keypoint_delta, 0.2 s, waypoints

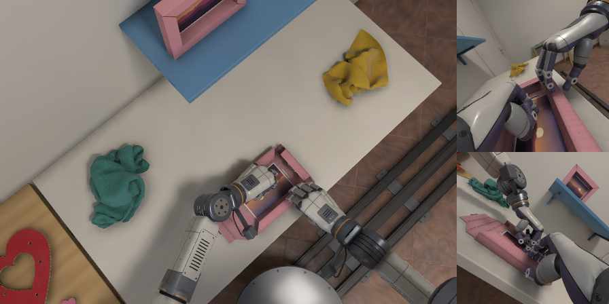R 180 994 111, -33 88 33, -62 -47 63, 20, tips 15 29 124, 21 64 125, 4 65 126, -12 65 121, -27 67 109. L 121 1022 160, 42 91 7, -65 35 -67, 0, tips 21 -44 80, 18 -46 123, 6 -44 74, -10 -40 66, -23 -39 60. Base. Camera 1816, 0 97 24, 100 0 0

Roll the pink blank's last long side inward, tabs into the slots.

R498500503507505490501503497t500500499i500500500m500502501r500500500l500500500 L500512499498500497498501497t500500500i500503499m500500500r500500500l500500501 B500500500
